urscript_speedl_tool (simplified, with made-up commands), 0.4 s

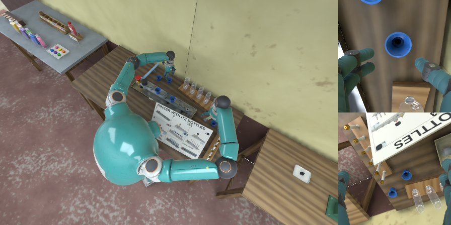R 279 906 429, 0 100 0, -54 0 84, 126, tips 0 -75 146, 12 74 147, -12 74 147. L 33 1128 990, 0 100 -2, 69 1 72, 57, tips 0 38 145, 12 -36 146, -12 -37 147. Base. Camera 1219, 2 88 48, 100 -3 0

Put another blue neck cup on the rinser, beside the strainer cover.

right: speedl(in_tool([0.000, 0.000, 0.000, 0.00, 0.00, 0.00]), a=5)
right: rq_move(0)
right: set_thumb([0.000, 0.000, 0.000])
right: set_index([0.000, 0.000, 0.000])
right: set_middle([0.000, 0.000, 0.000])
left: speedl(in_tool([0.014, 0.013, 0.021, -0.01, 0.00, 0.00]), a=5)
left: rq_move(139)
left: set_thumb([0.000, 0.000, 0.000])
left: set_index([0.000, 0.000, 0.000])
left: set_middle([0.000, 0.000, 0.000])
set_base([0.000, 0.000, 0.000])
